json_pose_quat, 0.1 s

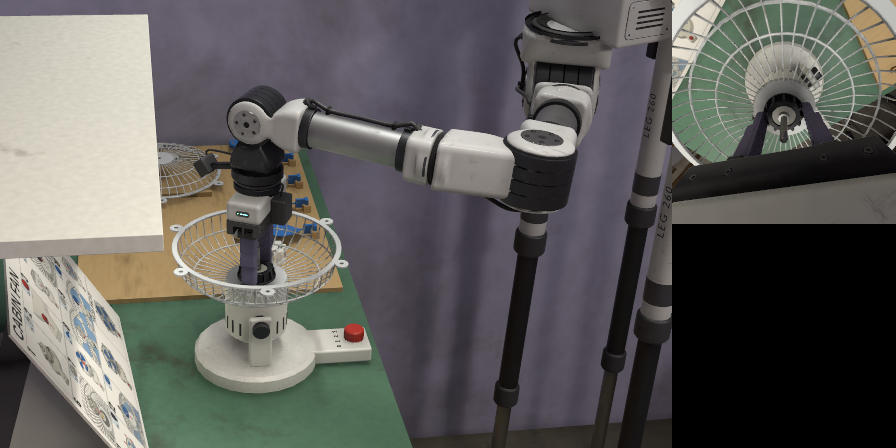R 751 -3 155, 0 1 -100, -72 -69 -1, 48. Base. Camera 1358 1205 930, -46 -76 -46, -86 50 4
{"arm": {"position": [0.751, -0.003, 0.155], "rotation": [0.003, -0.919, 0.394, 0.000], "gripper": 0.048}, "base": [0.000, 0.000, 0.000]}

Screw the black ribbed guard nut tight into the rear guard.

{"arm": {"position": [0.752, -0.004, 0.155], "rotation": [-0.006, -0.783, 0.622, 0.000], "gripper": 0.036}}
